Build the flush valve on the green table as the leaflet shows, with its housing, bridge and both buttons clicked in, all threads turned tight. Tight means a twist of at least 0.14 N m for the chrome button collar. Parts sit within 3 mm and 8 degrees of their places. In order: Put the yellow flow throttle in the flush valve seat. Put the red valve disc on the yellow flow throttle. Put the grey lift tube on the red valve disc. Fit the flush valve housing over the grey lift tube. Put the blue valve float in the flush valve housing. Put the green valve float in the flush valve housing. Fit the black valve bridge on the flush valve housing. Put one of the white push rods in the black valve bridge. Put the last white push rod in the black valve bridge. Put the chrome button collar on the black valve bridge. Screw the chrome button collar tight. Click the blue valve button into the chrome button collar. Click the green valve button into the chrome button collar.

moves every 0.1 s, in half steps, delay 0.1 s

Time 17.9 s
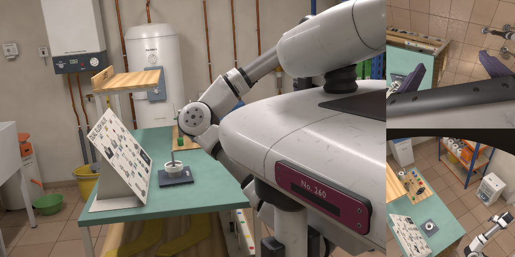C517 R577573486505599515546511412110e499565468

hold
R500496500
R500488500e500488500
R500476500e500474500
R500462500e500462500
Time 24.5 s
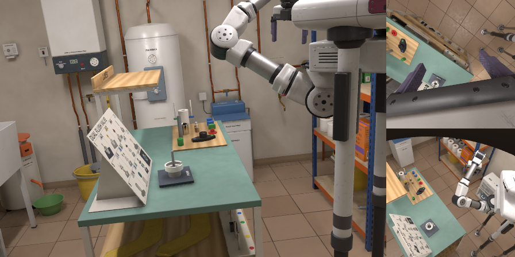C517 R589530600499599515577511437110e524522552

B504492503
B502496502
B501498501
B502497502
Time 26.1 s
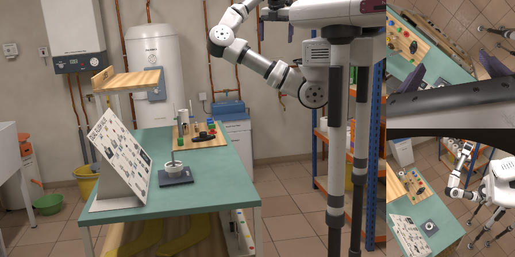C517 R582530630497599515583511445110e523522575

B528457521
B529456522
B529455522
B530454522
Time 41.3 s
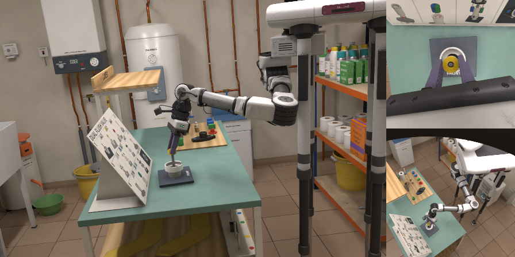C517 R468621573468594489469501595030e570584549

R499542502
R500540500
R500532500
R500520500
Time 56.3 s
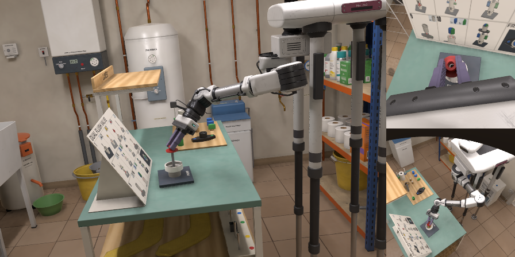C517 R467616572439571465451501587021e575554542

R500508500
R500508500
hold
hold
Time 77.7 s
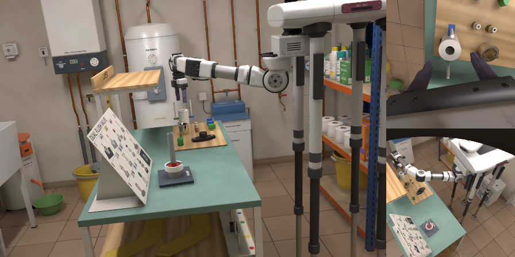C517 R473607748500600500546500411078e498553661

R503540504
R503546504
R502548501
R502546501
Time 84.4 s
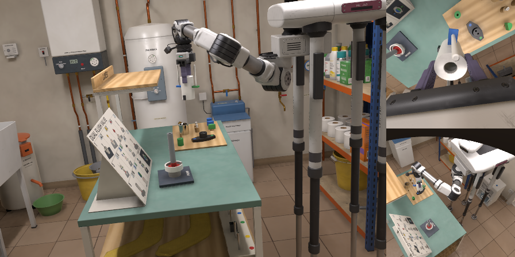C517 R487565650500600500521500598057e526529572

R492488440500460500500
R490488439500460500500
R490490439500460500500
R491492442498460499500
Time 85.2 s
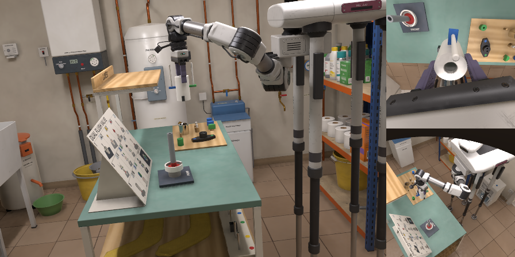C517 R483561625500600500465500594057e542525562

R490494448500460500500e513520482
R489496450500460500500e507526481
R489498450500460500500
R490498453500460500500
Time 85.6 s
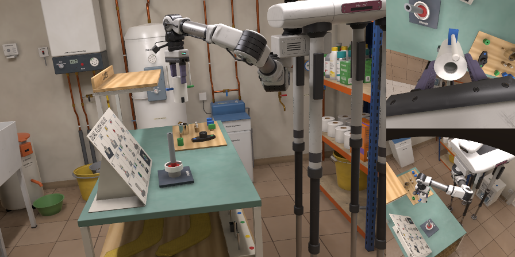C517 R480560615500600499439501580057e546528559

R490498453500460500500
R490500453500460500500
R490502453499460502500e508516488
R489500454499460502500e503524486
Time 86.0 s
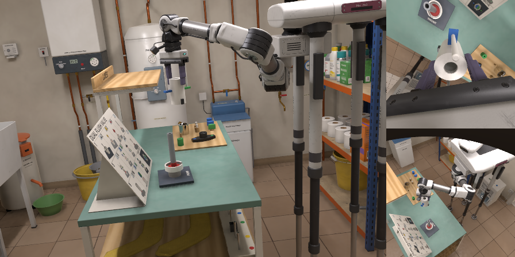C517 R478560605500600500419501559057e551527557

R488502456500460500500e505516489
R488504456500460500500e513498495
R490506457500462500500
R490506457500462500500
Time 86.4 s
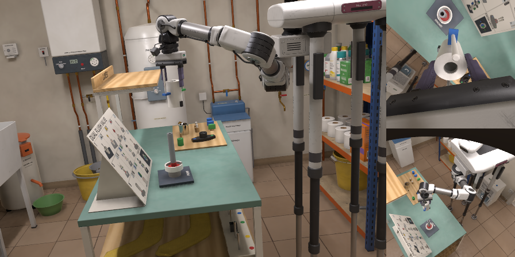C517 R476561596500600500406500533057e552530555

R492508458500460500500
R491510460500460500500e506512492
R491512460499460502500e497528487
R488516461499460502500e499524488
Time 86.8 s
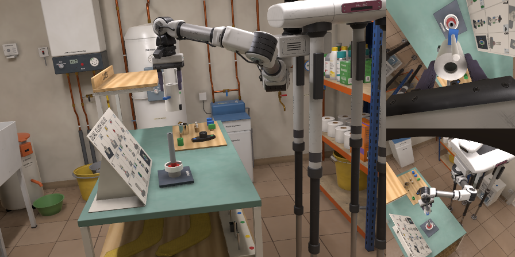C517 R474563587500600500400500505057e554530554

R490518462500460500500
R491520464500460500500
R491526464500460500500
R488532465500462500500
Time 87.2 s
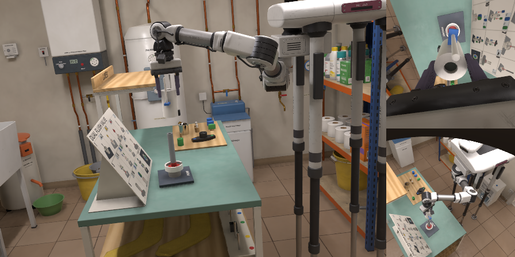C517 R472567579500600500403500476057e555533553

R490544471500466500500
R493550479499472502500
R497544487502482501500
R500530496
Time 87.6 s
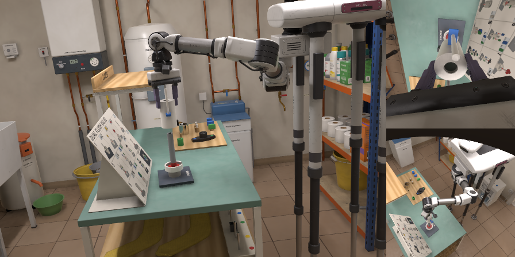C517 R470576574500600499411500455057e556535551

R500514500
hold
R500500500
hold
R500500500
R499504506
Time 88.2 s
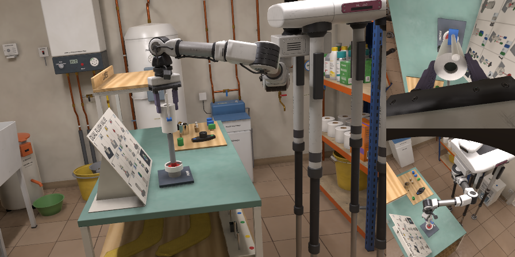C517 R470579573500600500411500453057e556537550

R499512511
R500524509500502500500
R500536504
R499550502
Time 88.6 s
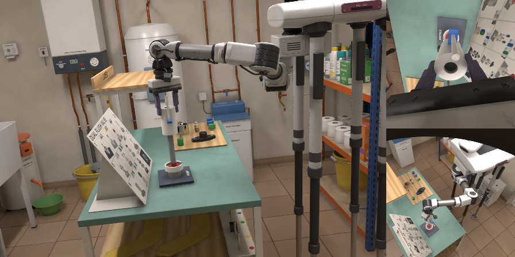C517 R469582575500600500411500454057e556538550

R499558502
R500562500
R500562500
R502558501
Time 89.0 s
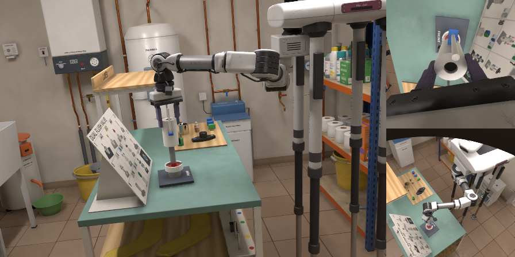C517 R469595575500600500411500454057e556543548

R500552500
R500536500
R500522500
R500510500
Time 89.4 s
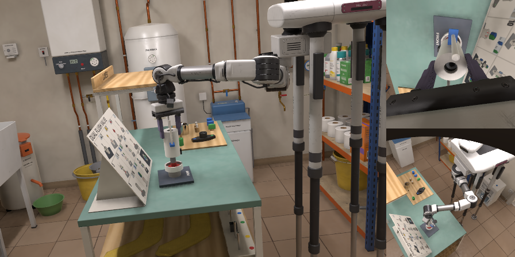C517 R469604575500600500411500454057e556547547

hold
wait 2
R498506499
R498510499503500499500
R498514499e497518496
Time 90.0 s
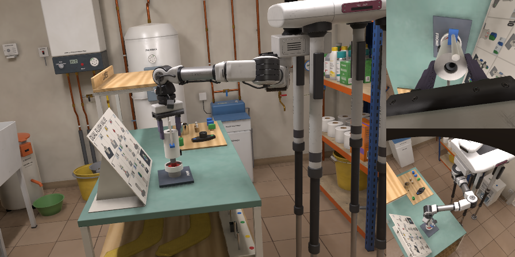C517 R469605574500600500411500454057e556548547

R500500500500500500500e500500500
hold
hold
R500500500
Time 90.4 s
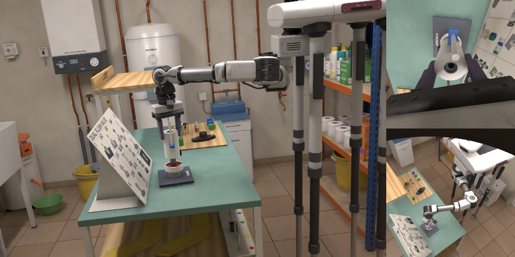C517 R469605574500600500411500454057e556548547

hold
hold
R500494500501500498500
R500490500
R500488500
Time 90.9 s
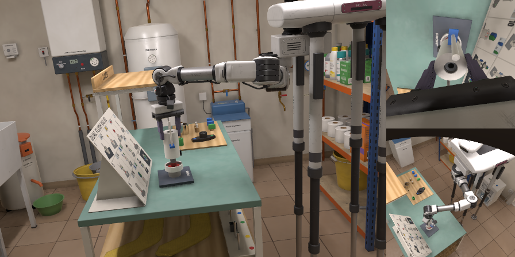C517 R469605574500600500411500454057e556548547

R500490500
R500492500
hold
hold
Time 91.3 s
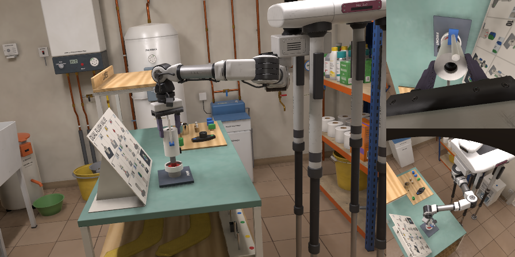C517 R469603574500600501411501454057e555547547

hold
R500502500
R501506498
R501508498
R500510500502500501500
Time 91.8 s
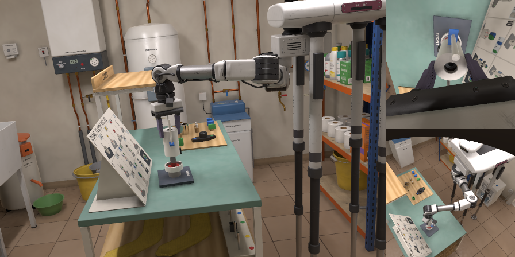C517 R469603574500600501411501454057e555547547

R500510500
R500510500
R500510500
R499512502
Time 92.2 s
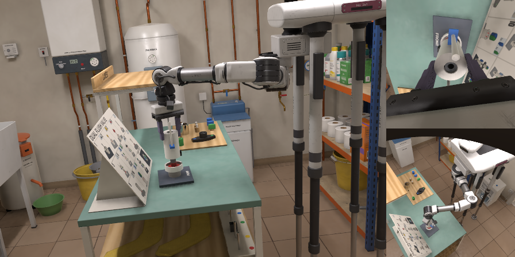C517 R469605574500600501411501454057e556548547

R500512500
R500510500
R500510500
R500510500
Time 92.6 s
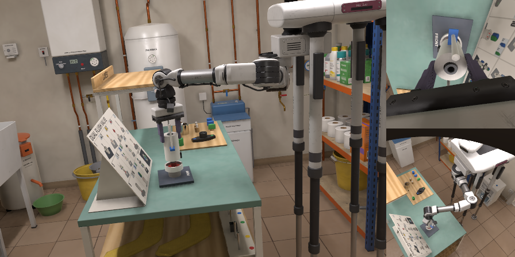C517 R469608574500600501411501454057e556550546

R500510500
R500510500
R500510500
R500510500
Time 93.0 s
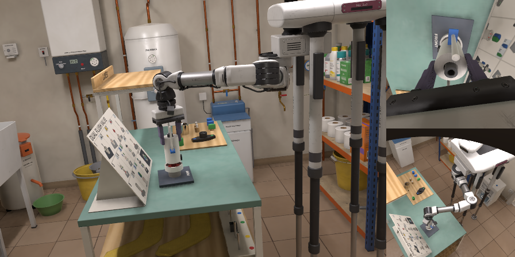C517 R469610574500600501411501454057e555551546

R500510500
R500512500
R500512500
R499510502
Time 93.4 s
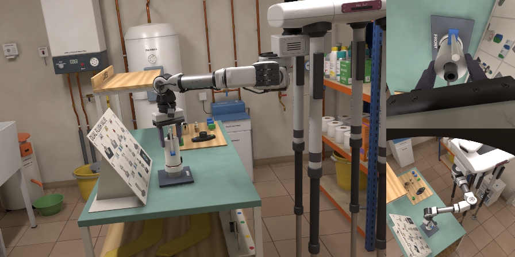C517 R469612574500600501411501454057e555552546

R499510502
R502512501
R500514500
R500508500
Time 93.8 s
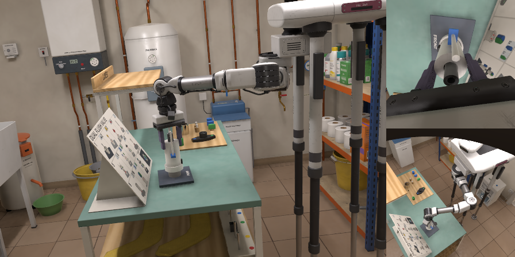C517 R469615574500600501411501454057e555553546

R499504502
hold
R500502500
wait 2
R500506500
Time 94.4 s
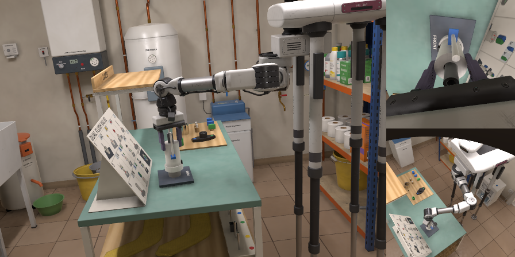C517 R469616574500600501411501454057e555553546

R500508500
R499514502
R499518502
R500524500
R500530500501500498500
R500534500
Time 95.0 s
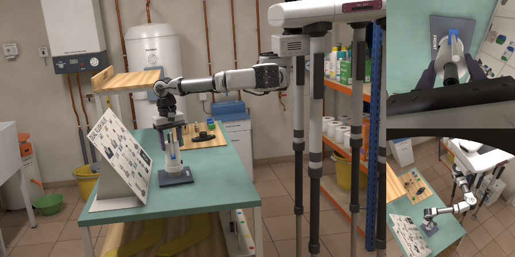C517 R469616574500600501411501454057e555553546

R499538502
R501540503
R501544503
R501544503502502496500
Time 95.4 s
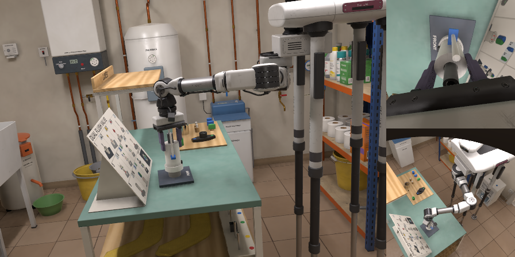C517 R469616574500600501411500454057e554554546

hold
R501544503502502496500
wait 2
R501530503
R501518503501502498500
R501510503500502500500
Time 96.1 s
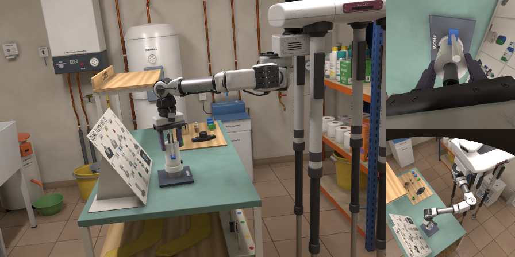C517 R469616574500600501411501454057e554554546

R501502503
R501498503
hold
R501496503
hold
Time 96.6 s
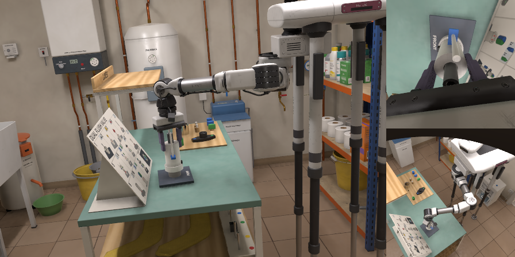C517 R469616574500600501411500454057e555553546

hold
R500498500500500500500
hold
hold
hold
R500500500
hold
hold
hold
R500500500500500500516
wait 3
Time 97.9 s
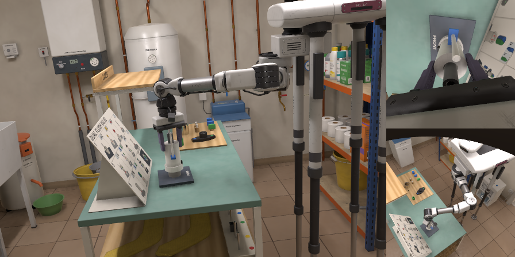C517 R469616574500600501411500453067e555553546

R500498500
R502488501
R502474501500502500500
R500456500
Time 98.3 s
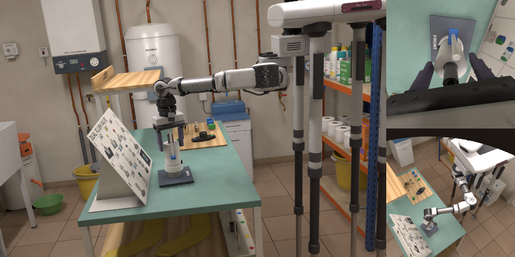C517 R469615574500600501411501453073e555553546

R499444502500502500477
R502434510498510499500
R504430520496522498500
R506434529495532497500
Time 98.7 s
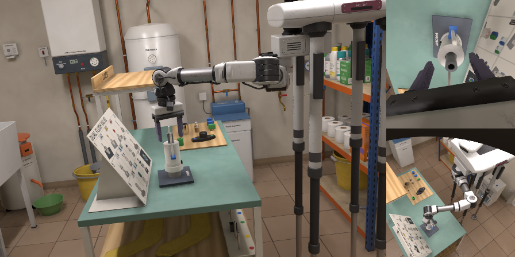C517 R469604575500600501410500457070e555547547

R508444538492538498500
R510454547492540498500
R516458554492540498500
R519464561490538497500
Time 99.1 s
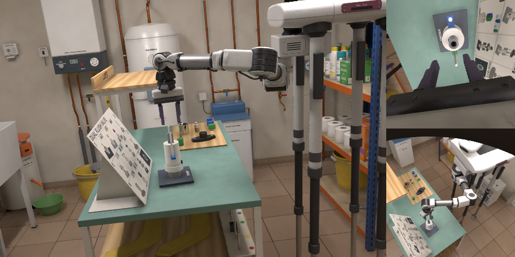C517 R471592583501600496402500481050e554540550

R521468566489538499500e484478514
R520472572488538501500e481480515
R523476576488538501500
R525480581487538503500
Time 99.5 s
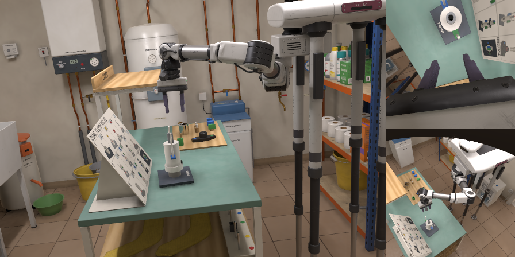C517 R475585596499599488400500509050e551535553

R525482586487538503500
R525486590487538503500e463484524
R527490594487538505500e446508523
R527496596488538505500e442510527
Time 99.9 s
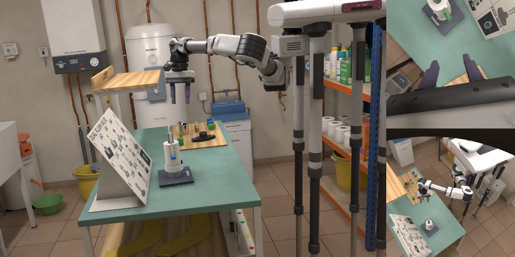C517 R480581614492598480406500535050e545530558

R527498600488538507500e443492539
R527502603488538507500
R527506607489538508500e438480559
R526512606491538509500e423506562
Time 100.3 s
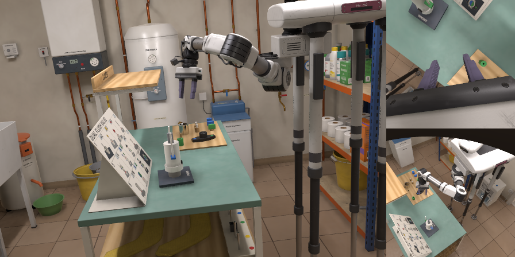C517 R486581634481595474420500560050e533529566

R525514608490538511500e419508574
R525518613490538511500e426494586
R525520613492536512500e433492596
R525524613494536513500e426516600
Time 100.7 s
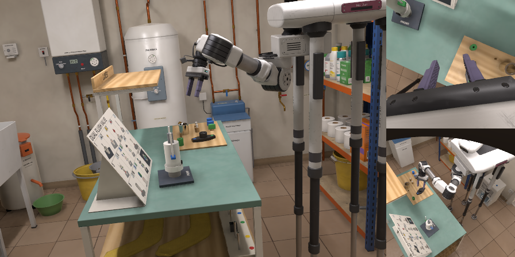C517 R492584657467591474439500579050e518528582

R523528612494538513500e433518605
R523530612494538513500e449506609
R523530612496538513500e464498609
R521532611497538514500
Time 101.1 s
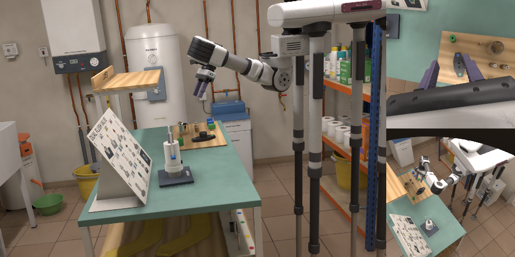C517 R497589680453586480462501592050e505530604

R520534608498540513500
R519536605498540513500e477518596
R519538603498538513500e471548591
R519540601501538512500e477552582
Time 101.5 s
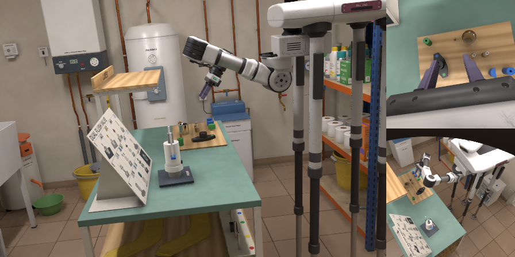C517 R501596703441580493489500599050e500531626

R518540598503540513500
R518540596503540513500
R518542594503540513500
R518546589504540511500
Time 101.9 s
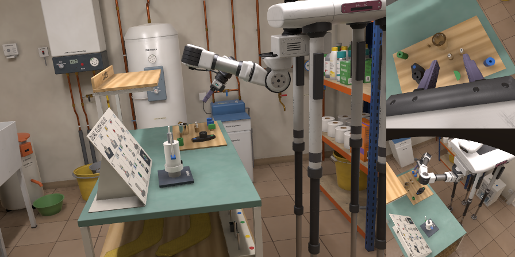C517 R505604723434574510516500599050e497539642

R517548584505540509500
R517550578505540509500
R517554569505538509500
R513560555505534507500
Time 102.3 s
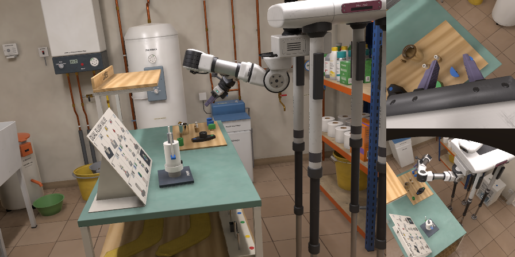C517 R509614741434569531543501590050e497545653

R509560540504528504500e496532513
R505548522504518502500e499516511
R503532508e501500507
R500516500e501494503
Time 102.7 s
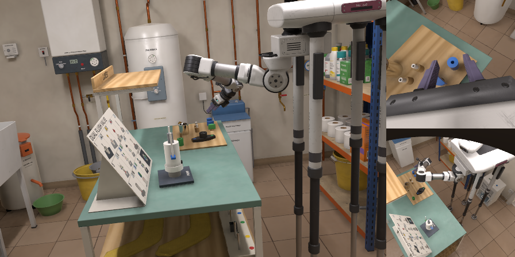C517 R511626750439565545560501580050e497551658

Re500498500
hold
hold
R497504501
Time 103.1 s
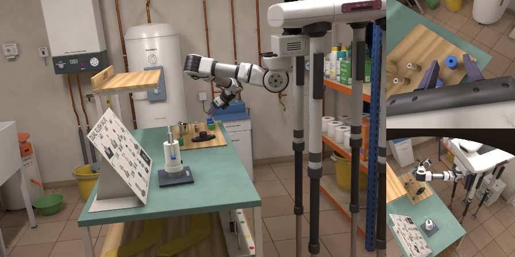C517 R511628750439565546560500580050e498550658

R492510503
R488522507
R483530507
R485536508500502500500
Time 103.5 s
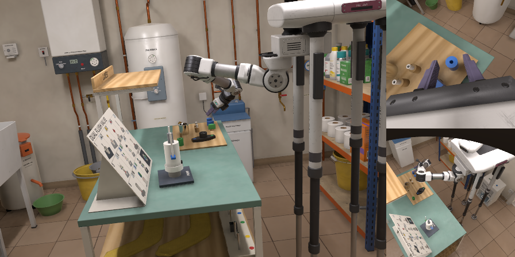C517 R510630751439565545560500580050e497552659

R485536508
R490528506
R494518504
hold
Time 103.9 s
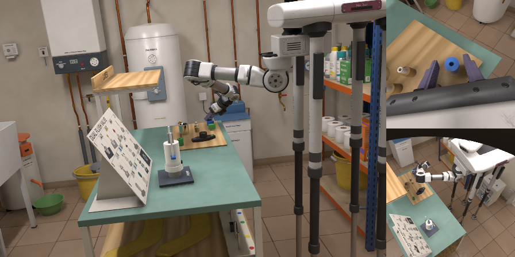C517 R507637753440565546561500579050e497557659

R499502502
hold
R500500500500500500475
hold
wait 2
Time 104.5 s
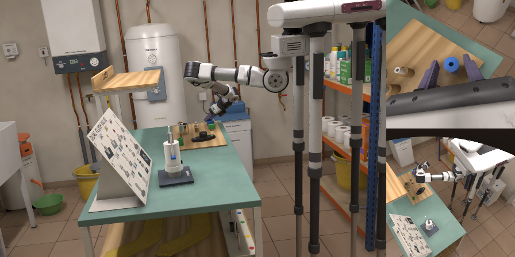C517 R506638753440565546561500579050e497558660

hold
hold
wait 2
R500496500
R500490500e504486504
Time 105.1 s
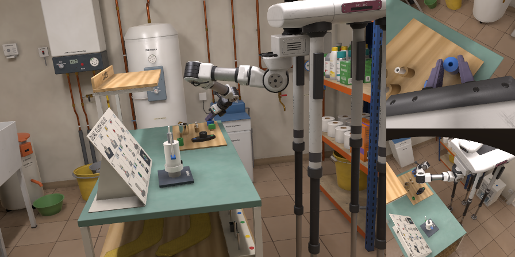C517 R506638753440565546561500579029e497558660

R500480500
R500470500
R500468500
R500474500
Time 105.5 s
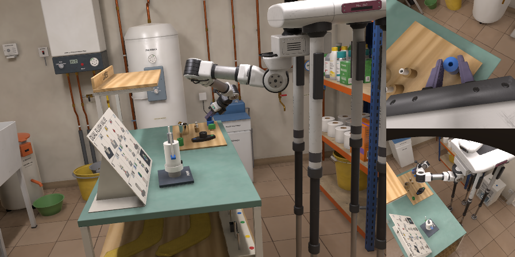C517 R507634753440565546561500579029e497555659

R500484500
hold
hold
hold
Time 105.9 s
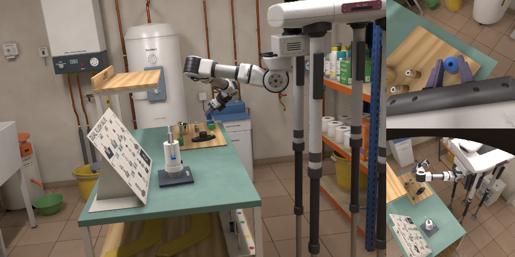C517 R506630753440565546561500579029e497552658

R500490500
R498478495
R491460482500496500500
R482448464500494500500e500456460
